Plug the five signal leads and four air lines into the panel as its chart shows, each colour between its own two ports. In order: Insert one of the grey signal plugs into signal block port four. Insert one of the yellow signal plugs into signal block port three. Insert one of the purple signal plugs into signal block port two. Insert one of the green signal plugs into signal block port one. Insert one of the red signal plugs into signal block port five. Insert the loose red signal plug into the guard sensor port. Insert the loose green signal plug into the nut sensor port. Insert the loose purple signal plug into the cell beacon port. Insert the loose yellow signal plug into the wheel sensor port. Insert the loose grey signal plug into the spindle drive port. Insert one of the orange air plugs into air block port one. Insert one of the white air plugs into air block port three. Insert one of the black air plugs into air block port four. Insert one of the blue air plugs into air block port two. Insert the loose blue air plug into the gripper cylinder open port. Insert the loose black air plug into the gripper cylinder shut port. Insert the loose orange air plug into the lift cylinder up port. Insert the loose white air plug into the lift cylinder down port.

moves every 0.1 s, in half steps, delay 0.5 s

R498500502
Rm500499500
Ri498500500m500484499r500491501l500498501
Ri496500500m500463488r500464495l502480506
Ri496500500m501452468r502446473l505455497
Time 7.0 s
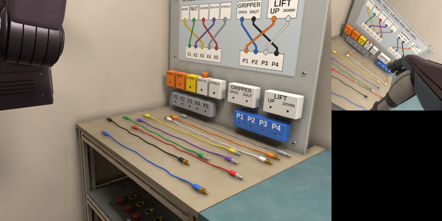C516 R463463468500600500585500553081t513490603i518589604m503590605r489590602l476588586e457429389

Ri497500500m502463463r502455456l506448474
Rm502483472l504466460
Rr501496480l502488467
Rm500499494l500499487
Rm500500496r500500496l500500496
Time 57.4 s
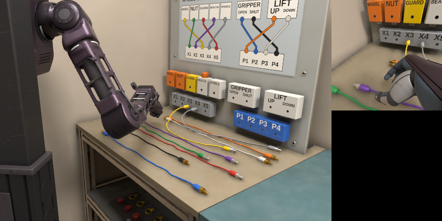C516 R484589546459575552578500562017t513518605i512560605m505537562r492534556l482533550e471561443

R479524528500498498500
R483522519
R486522515
R488518512
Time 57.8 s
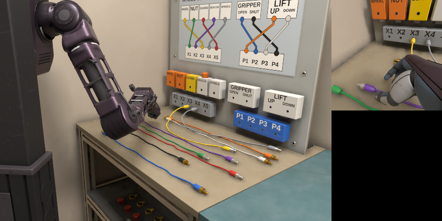C516 R480593552458575552578500563017t513518605i512560605m505537562r492534556l482533550e468564448

R491510508
hold
Ri500499500
Rt499505500i500495500
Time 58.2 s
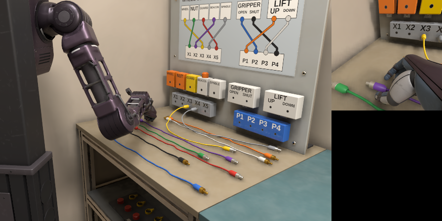C516 R477597557458575551577499564017t513518605i512560605m505537562r492534556l482533550e465567453

hold
Rt499505500i500494500
Rt499505500i501494500
Rt499505500i501494500
Rt499505500i501494500
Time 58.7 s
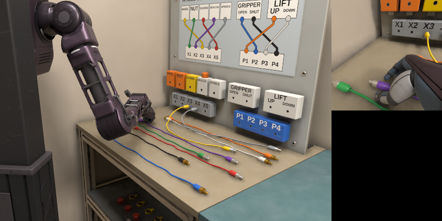C516 R476598558458575551577499564017t513519605i512560605m505537562r492534556l482533550e464567454

Rt499506500i501494500
Rt499503499i500498499
R500502500500500500500t499509497i501492497m500500499r500500499l500500499
Rt500516494i502485494m500500497r500500497l500500498
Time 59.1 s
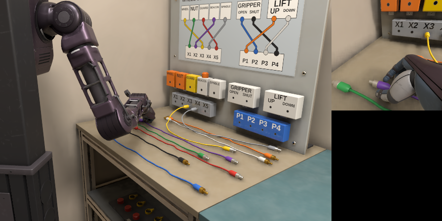C516 R476598558458575551577499564008t514524605i513553606m505537562r492534556l482533550e464567454

Rt501522491i504479491l501500498
Rm500500497l501500498
R498500500m500500497r500500498l501500498
R498498500r500500498
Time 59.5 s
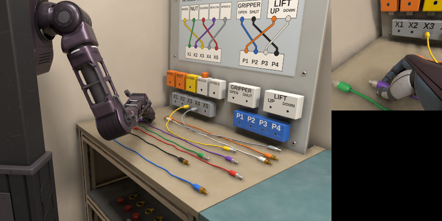C516 R476598558458575551577499564005t514526605i513551606m505537562r492534556l482533550e464567454

R498496500t501518493i504481492m500500497r500500498l500500498
Rt500512496i503487495r500500498l500500498
Rt499508498i502490497m500500497r500500498
Rr500500498l500500498
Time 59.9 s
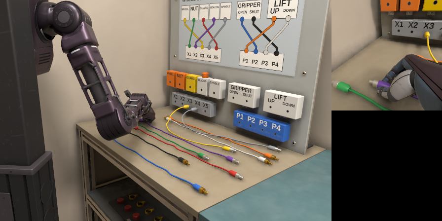C516 R476599558458575551577499564002t514528604i513550605m506537559r492534553l483533547e464567453

Rt500509497m500500498r499500498
Rt501510497m500501498r499501498
hold
hold
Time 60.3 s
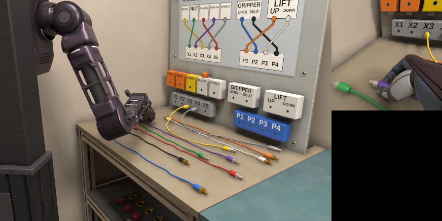C516 R476598558458575551577499564003t514528604i514550605m506537556r492534550l482533545e464567453

hold
hold
R507474505500500502500
R520446511503502506500t502513496i502487495r500501499l500501499
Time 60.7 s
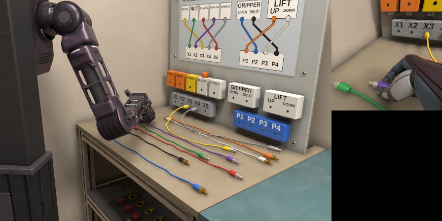C516 R476598558458575551577499564004t513527605i514550606m506538553r491534548l482533544e464567453

R547426524508508513500t502514496
R571420534512516520500i502486495
R591428541513528526500t502514495r500501500l500501500
R593444542513540530500t502516494i502485494
